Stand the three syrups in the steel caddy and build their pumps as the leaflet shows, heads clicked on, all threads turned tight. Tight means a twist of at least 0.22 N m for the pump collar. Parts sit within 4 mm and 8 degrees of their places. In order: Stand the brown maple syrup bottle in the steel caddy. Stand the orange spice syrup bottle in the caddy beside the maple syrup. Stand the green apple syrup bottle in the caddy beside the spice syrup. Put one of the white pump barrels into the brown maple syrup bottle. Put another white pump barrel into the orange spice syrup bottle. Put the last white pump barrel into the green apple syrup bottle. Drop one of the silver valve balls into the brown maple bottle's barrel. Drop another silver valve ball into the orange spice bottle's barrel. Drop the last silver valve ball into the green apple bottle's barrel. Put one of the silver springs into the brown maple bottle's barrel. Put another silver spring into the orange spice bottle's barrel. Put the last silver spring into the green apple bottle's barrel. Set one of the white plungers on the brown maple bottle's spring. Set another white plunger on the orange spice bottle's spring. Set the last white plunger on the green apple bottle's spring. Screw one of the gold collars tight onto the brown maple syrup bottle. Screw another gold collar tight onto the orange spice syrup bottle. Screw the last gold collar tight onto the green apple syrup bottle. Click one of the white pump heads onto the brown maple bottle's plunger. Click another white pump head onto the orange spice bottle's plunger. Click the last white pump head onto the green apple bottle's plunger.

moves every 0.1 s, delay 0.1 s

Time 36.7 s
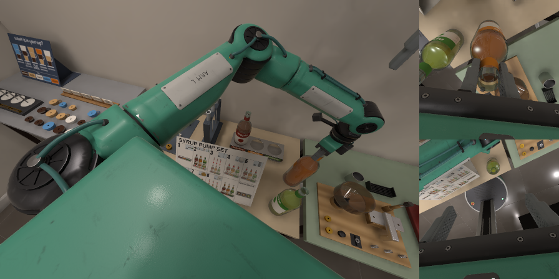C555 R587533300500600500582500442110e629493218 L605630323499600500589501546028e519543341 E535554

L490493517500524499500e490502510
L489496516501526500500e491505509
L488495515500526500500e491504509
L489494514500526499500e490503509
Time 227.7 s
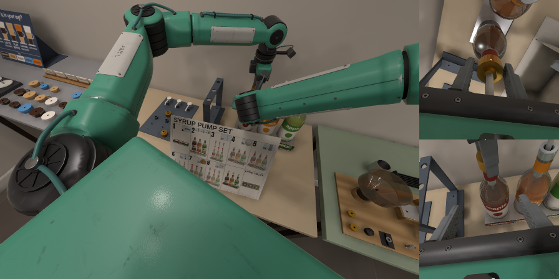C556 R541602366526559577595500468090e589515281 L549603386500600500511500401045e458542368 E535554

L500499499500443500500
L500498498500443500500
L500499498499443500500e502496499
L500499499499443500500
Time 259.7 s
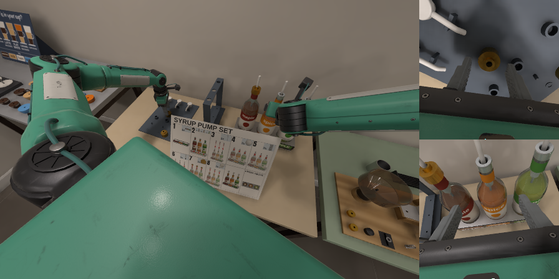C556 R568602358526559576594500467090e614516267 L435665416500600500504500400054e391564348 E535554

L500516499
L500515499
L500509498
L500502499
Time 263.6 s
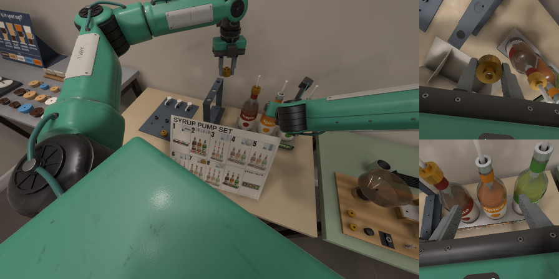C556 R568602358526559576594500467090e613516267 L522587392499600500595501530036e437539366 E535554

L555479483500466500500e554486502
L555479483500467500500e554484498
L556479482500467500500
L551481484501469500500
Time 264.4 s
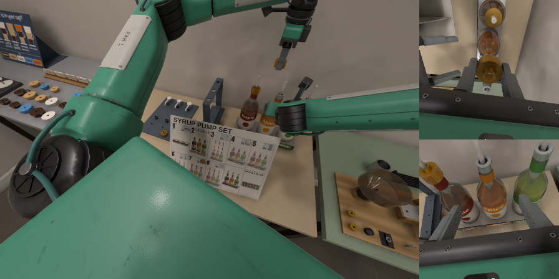C555 R568602358526559576594500467090e613516268 L565574380500600499536501593036e476530363 E535554

L506519497
L501511498501499499500
L499504498
L499500499500500500500
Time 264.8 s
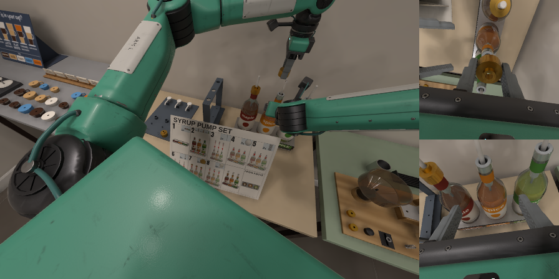C556 R568602358526559576594500467090e613516267 L568581379500600500530500596036e477533363 E535554

L500499499
hold
L503500498
L507502496e510499497
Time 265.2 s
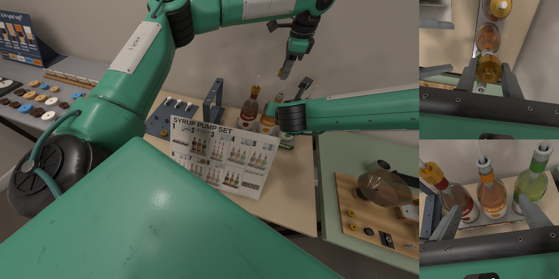C556 R568602358526559576594500467090e613516267 L568581379500600500530500595036e477533363 E535554

L511504495
L512504495
L509505496
L504504497
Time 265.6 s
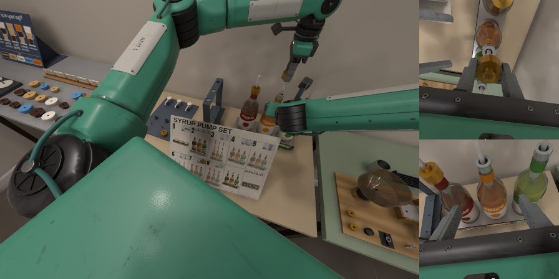C555 R568602358526559576594500467090e613516267 L573583378500600500530500595036e482534362 E535554

L500506498
L499509499
L499511499
L500511499
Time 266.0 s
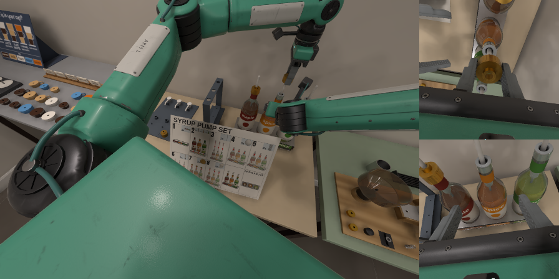C555 R568602358526559576594500467090e613516267 L573587378500600500530500595036e482536362 E535554

L500511499
L500511498
L500512498
L500514499
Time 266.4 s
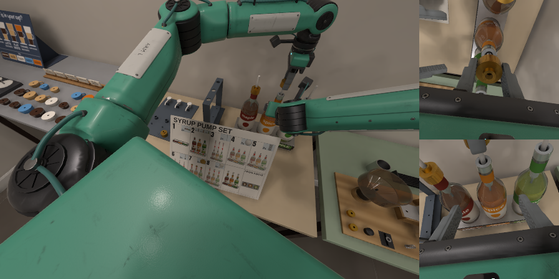C555 R568602358526559576594500467090e613516267 L573592378500600500530500595036e482539363 E535554

L500514499
L500512499
L500508498
hold
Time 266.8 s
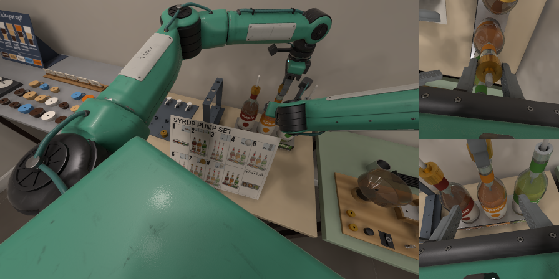C556 R568602358526559576594500467090e613516267 L573598378500600500530500595036e482542363 E535554

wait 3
L499499499
hold
L499499499
hold
hold
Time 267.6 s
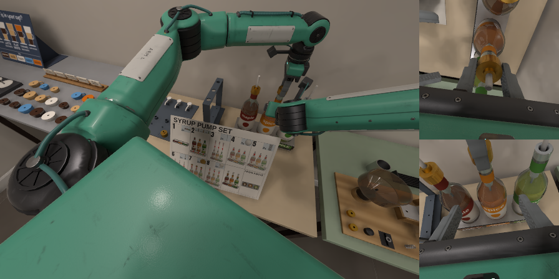C555 R568602358526559576594500467090e613516267 L573599378500600500530500595036e482542363 E535554

L500500498
hold
L500500498
L499500499
L499502499e503499499
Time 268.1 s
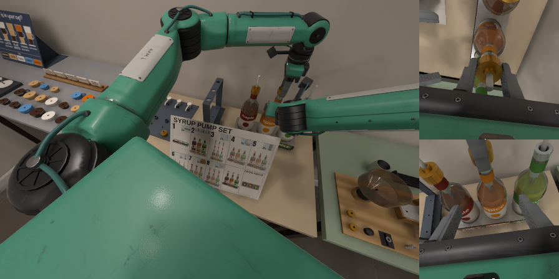C555 R568602358526559576594500467090e613516267 L573599378500600500530500595036e482542363 E535554

L500504499
L500504498
L500505498
hold
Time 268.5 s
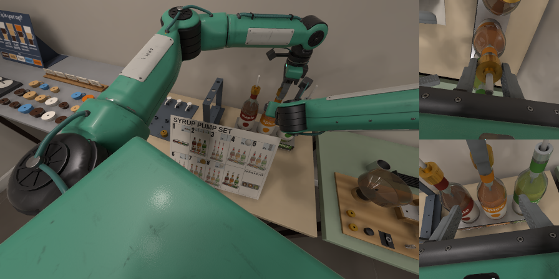C555 R568602358526559576594500467090e613516267 L573602378500600500530500595036e482542363 E535554

hold
hold
L499501499
L499503499500504500500
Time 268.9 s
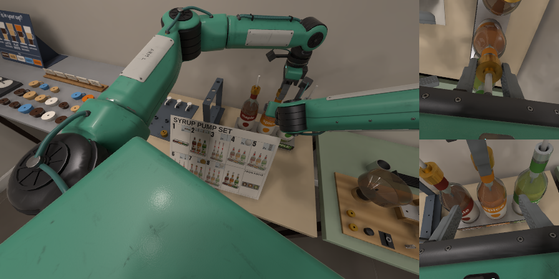C555 R568602358526559576594500467090e613516267 L573602378500600500530500595036e482542364 E535554

L500502499500524500500
L500500499500545499500
L499500499500554499500e501504500
L500500499501557499500
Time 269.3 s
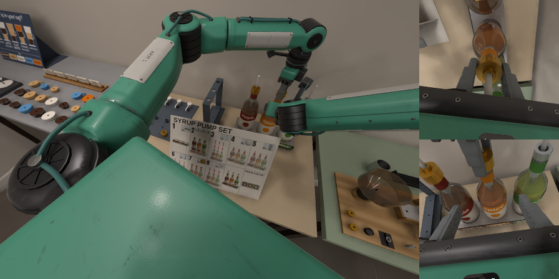C555 R568602358526559576594500467090e613516267 L573603378500600500576500565036e482544364 E535554

L500500499501557499500
L500500499500557499500e502505500
L500500499500556499500
L500500499501557499500
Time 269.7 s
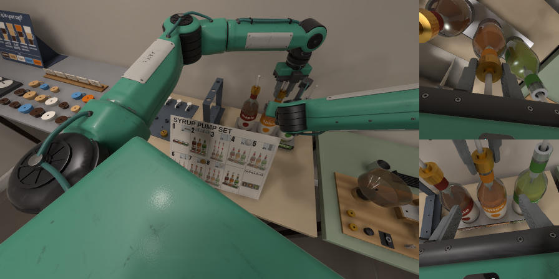C555 R568602358526559576594500467090e613516267 L573603378499600500599501484036e482546364 E535554

L500500499500556499500e502505500
L500500499500556498500
L500500499500557498500e500503500
L500500499500557499500
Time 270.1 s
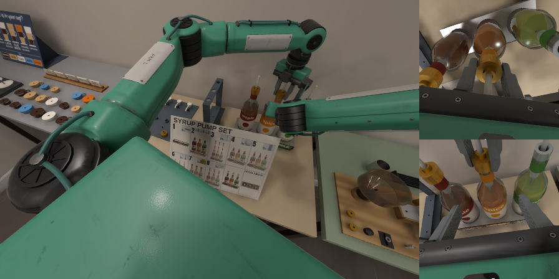C555 R568602358526559576594500467090e613516267 L573603378499600500552501415036e482546364 E535554

L500500499500556499500
L500500499500556499500e500503500
L500500499500557499500
L500500499500557499500
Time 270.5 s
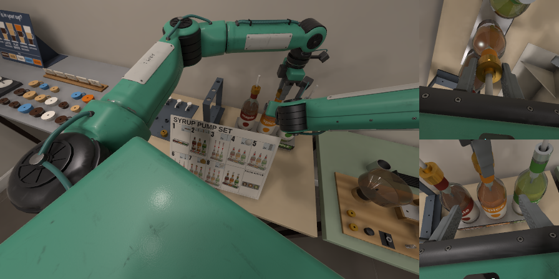C555 R568601358526559576594500467090e613516267 L573603378499600500470500405036e482547364 E535554

L500500499500557499500e502504500
L500500499500557499500
L500500498500557499500
L500500499500556499500e503504500
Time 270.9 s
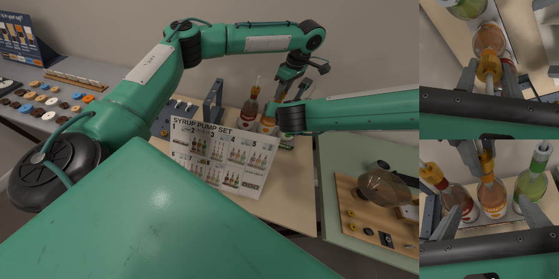C555 R568602358526559576594500467090e613516268 L573603378500600500408500460036e482549364 E535554

L500500498500557499500
L500500498500557499500e502501499
L500500499500556499500
L500500499500557499500
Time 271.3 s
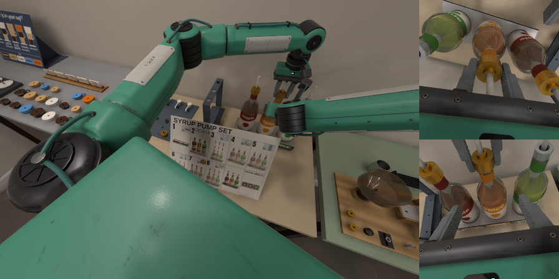C555 R568601358526559576594500467090e613516267 L573603378499600500410499543036e482548364 E535554

L500500498500557499500e502504500
L500500498500553499500
L500500499500532499500
L500500499500512499500
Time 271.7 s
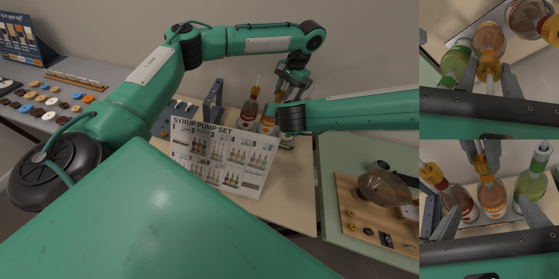C555 R568602358526559576594500467090e613516268 L573604378499600500460499592036e482550364 E535554

hold
hold
L500500499500499499510
L500500499500499499509
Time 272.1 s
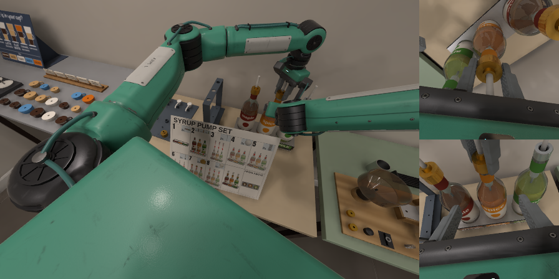C555 R568602358526559576594500467090e613516268 L573604378499600500462499592046e482551364 E535554

hold
hold
L499498498500496500500
L499498498500476500500e502497499
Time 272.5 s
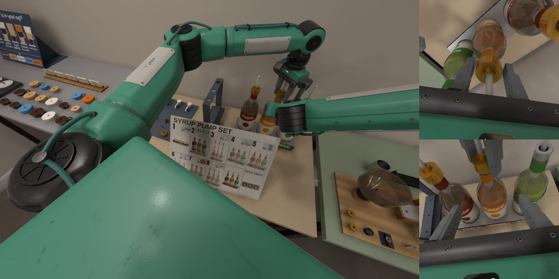C555 R568602358526559576594500467090e613516267 L573604378500600500459500591045e482551364 E535554

L500499499500455500500
L500499499499445500500
L500499499499443500500e501499499
L499499499500443500500
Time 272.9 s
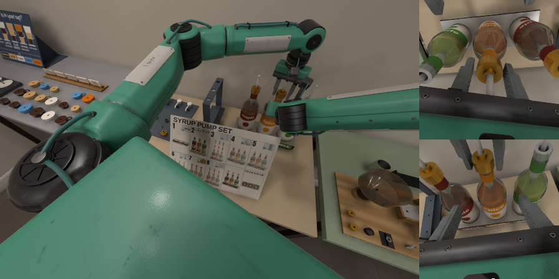C556 R568602358526559576594500467090e613516267 L573604378500600500407500538045e481549364 E535554

L499498498500444500500
L499499498499443501500e505501499
L500499499499443501500
L500499499500444500500e503498499
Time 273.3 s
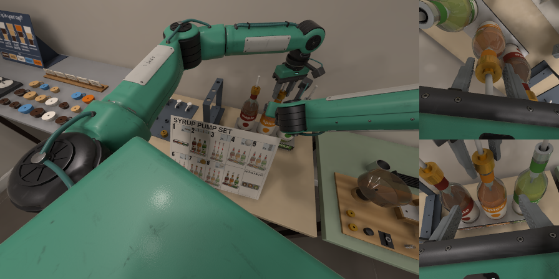C555 R568602358526559576594500467090e613516268 L573604378500600500411500454045e482549364 E535554

L500499499500444500500
L500498499500444500500
L500499499499443500500e504498499
L499499499499444500500
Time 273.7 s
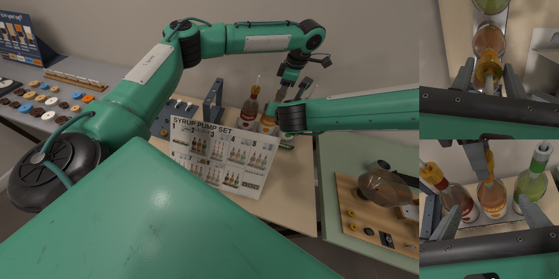C555 R568602358526559576594500467090e613516267 L573604378500600500477500403045e481548364 E535554

L499498499500444501500
L499499498499443501500e505500499
L500499498499444500500
L500499499500443500500e504498499
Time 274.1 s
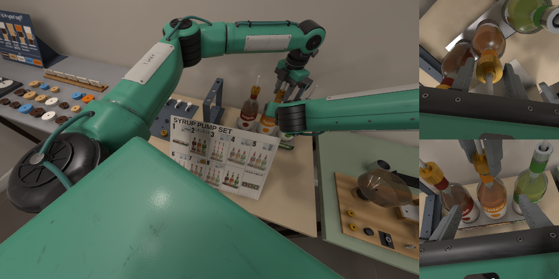C555 R568602358526559576594500467090e613516267 L573604378500600500558500418045e481547364 E535554

L500499499500443500500
L500498499500444500500e503498499
L499499498499443500500
L500499498499443500500e504499499
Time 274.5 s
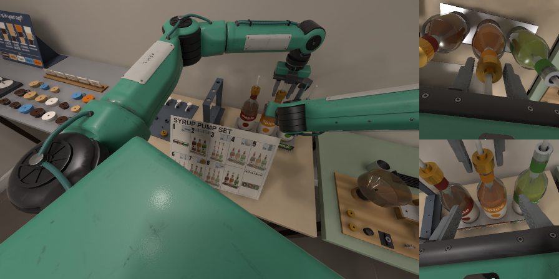C555 R568602358526559576594500467090e613516268 L573604378500600500600500492045e481546364 E535554

L500500499500448500500
L500499499500467500500
L499499499500488500500
hold
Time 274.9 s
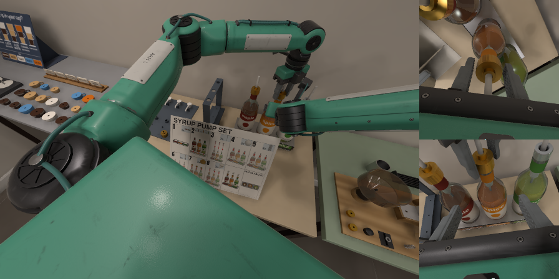C555 R568602358526559576594500467090e613516268 L573604378500600500591500541045e481546364 E535554

hold
L500499499500500500460
L500499499500500500460
L500499498500501500463
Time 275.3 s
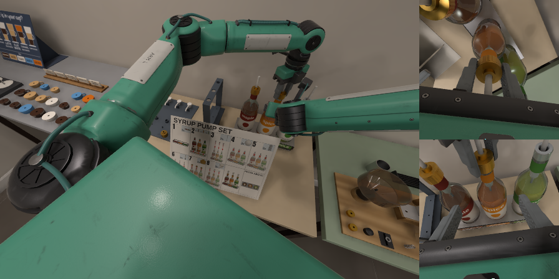C555 R568602358526559576594500467090e613516268 L573604378500600500591500541037e482546364 E535554

hold
L500499498500504500500
L500499498500524500500e504501499
L500499498500545500500
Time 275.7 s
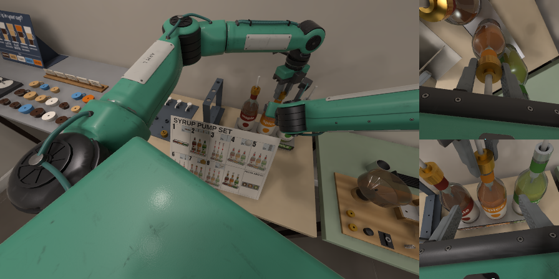C556 R568602358526559576594500467090e613516267 L573604378500600500597500526036e482546364 E535554

L500500498501554500500e503503499
L500500499501557499500
L500500499501557499500e503505500
L500500499501556499500
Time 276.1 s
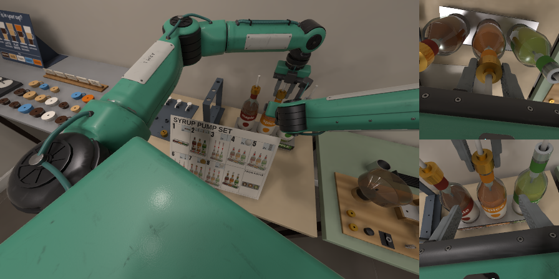C555 R568602358526559576594500467090e613516267 L573603378500600500584500445036e482546364 E535554

L500500499501556499500e503504500
L499500498500557499500
L499500498500557499500e502504500
L499500499500557499500
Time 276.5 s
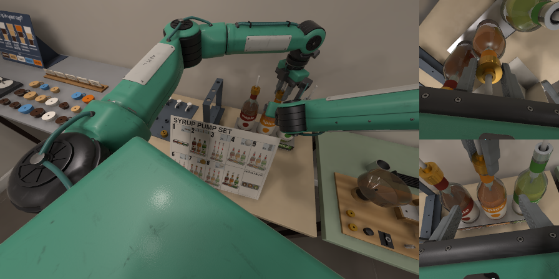C555 R568602358526559576594500467090e613516267 L573604378499600500513500401036e482548364 E535554

L500500499500557499500e502502499
L500500499500556499500
L500500499500557499500
L499500499500556499500e501503500
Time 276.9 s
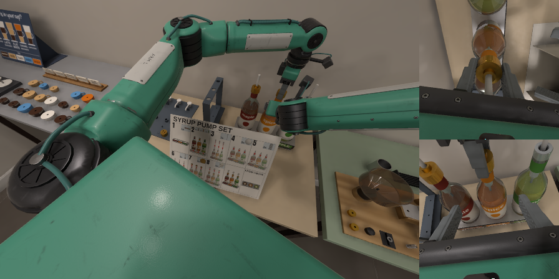C555 R568600358526559576594500467090e613515267 L573603378499600500434499425036e482548364 E535554

L499500499500557499500
L500500499500557499500
L500500499500556499500e502503500
L500500499500557499500
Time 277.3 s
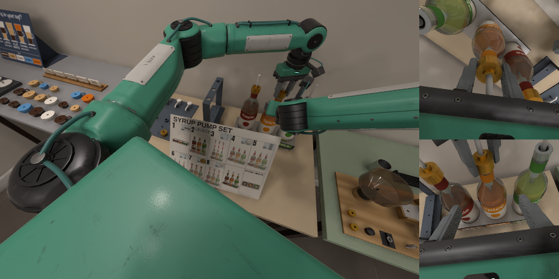C555 R568601358526559576594500467090e613516267 L573603378499600500400499502036e482549364 E535554

L500500499500557499500
L500500499500557499500e501502499
L500500499500557498500
L500500499500552499500
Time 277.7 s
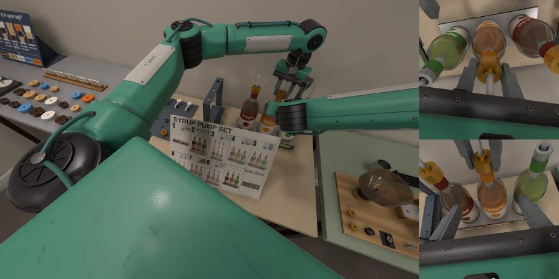C555 R568600358526559576594500467090e613515267 L573602378499600500436499577036e482548364 E535554

L500500499500533499500
L500500499499512499500
hold
hold
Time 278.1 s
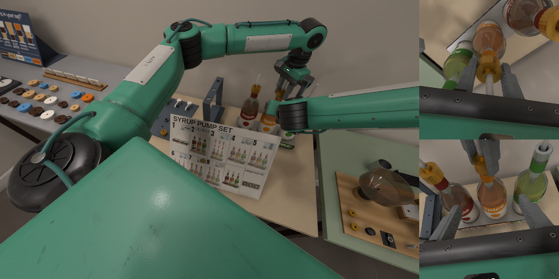C555 R568600358526559576594500467090e613515267 L573602378499600500462499593036e482549364 E535554

L500500499500500499510
L500500499500500499509
L500499499499499499500
hold
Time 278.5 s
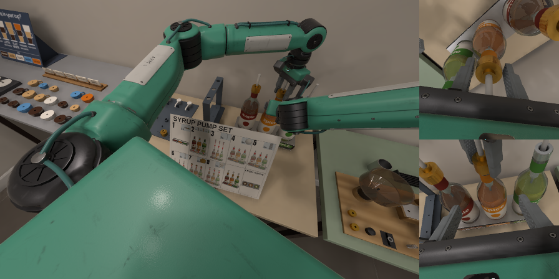C556 R568600358526559576594500467090e613515267 L573603378500600500462500592045e482549364 E535554

L499498498500496500500
L500499498500476500500
L500499499500454500500
L500499499500445500500e503499499
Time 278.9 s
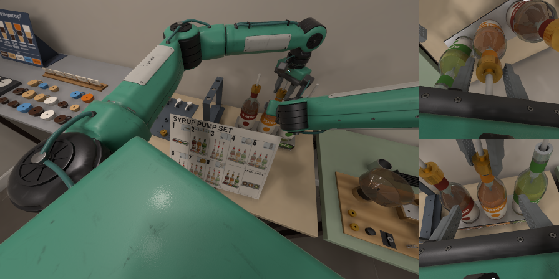C555 R568600358526559576594500467090e613515267 L573603378500600500432500573045e482550364 E535554

L499499499499443500500
L499498499499444500500e502498499
L500499499500444501500
L500499499500443501500
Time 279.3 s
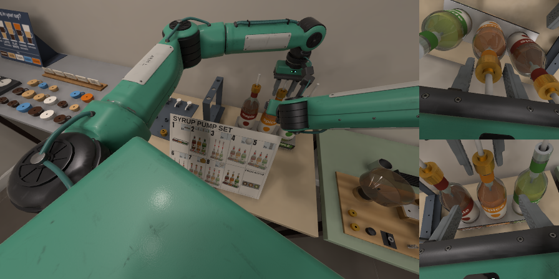C556 R568600358526559576594500467090e613515267 L573602378500600500400500496045e482548364 E535554

L500499498499444500500e502498499
L499499498499443500500
L499498499500443500500
L500499499500444501500
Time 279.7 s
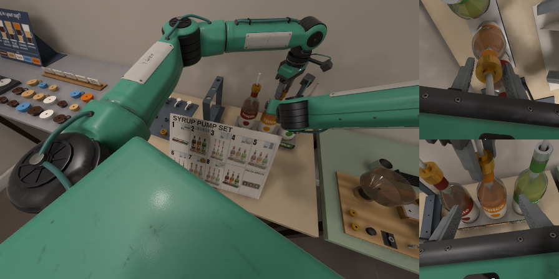C555 R568599358526559576594500467090e613514266 L573602378500600500438500422045e481547364 E535554

L500499499499444501500e505499499
L500499499499444500500
L500499499500443500500e502498499
L499500498500444500500
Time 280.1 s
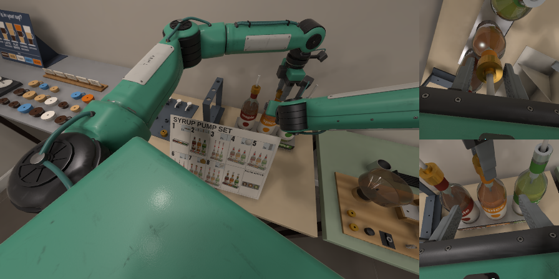C555 R568601358526559576594500467090e613515267 L573603378500600500520500402045e481547364 E535554

L500497499500444500500e504498499
L500498499499443501500
L500499498499444500500e505498499
L499500498500443500500
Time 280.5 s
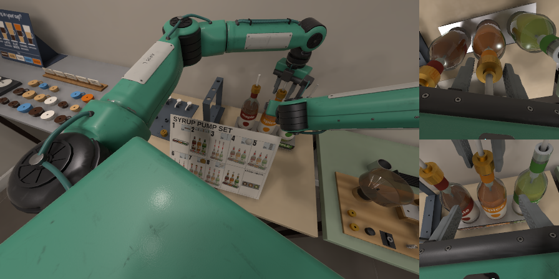C555 R568600358526559576594500467090e613515267 L573603378500600500587500451045e482546364 E535554

L499499499500444500500e502498499
L500499499499443500500
L500498499499447500500e503498499
L500498499500467500500
